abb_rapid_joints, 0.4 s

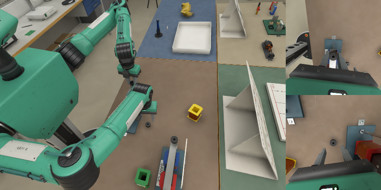R joints 95 -6 -104 84 -83 76 -16, 493 173 871, -1 0 -100, -97 -26 1, 50. L joints 126 74 -122 141 98 -85 154, 363 310 964, 0 0 -100, 100 0 0, 28. Torso joints 579. Base. Camera 730 -217 1590, -34 56 -76, 92 38 -13
T_ROB_R: MoveAbsJ [94.8,-6.1,-103.8,84.0,-83.4,76.4,-16.3], vmax, fine, tool0;
T_ROB_R: g_MoveTo 49.8;
T_ROB_L: MoveAbsJ [125.7,73.9,-121.5,140.7,98.3,-84.9,153.7], vmax, fine, tool0;
T_ROB_L: g_MoveTo 28.1;
Set_torso [578.6];
Set_base [0.0,0.0,0.0];

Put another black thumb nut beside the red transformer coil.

T_ROB_R: MoveAbsJ [94.3,-6.1,-104.1,83.9,-83.9,75.9,-16.3], vmax, fine, tool0;
T_ROB_L: MoveAbsJ [125.6,73.8,-121.6,140.6,98.1,-84.7,153.6], vmax, fine, tool0;
T_ROB_L: g_MoveTo 17.7;
Set_base [0.1,0.0,0.0];
